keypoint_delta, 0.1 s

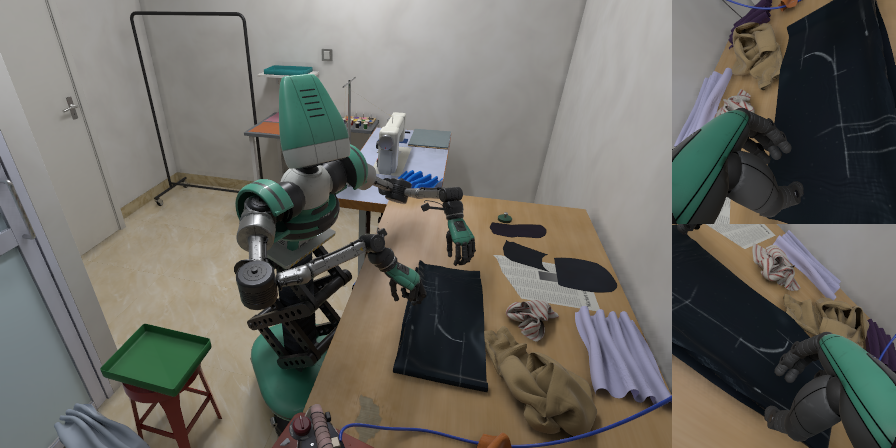R 199 818 948, 1 100 0, 98 -1 -21, 36, tips 15 21 124, 24 72 125, 6 72 125, -10 40 66, -21 39 60. L 401 837 1180, 0 100 -1, -24 1 97, 36, tips 15 -21 124, 21 -72 125, 4 -72 125, -13 -73 122, -28 -74 110. Base. Camera 1731, -1 51 86, 100 1 0

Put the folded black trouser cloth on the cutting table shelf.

R497501459503500501494501500t500500500i500500500m500500500l500500501 L483496502489500504507501500t500500500i500500500m500500500r500500500l500500500 B500500500
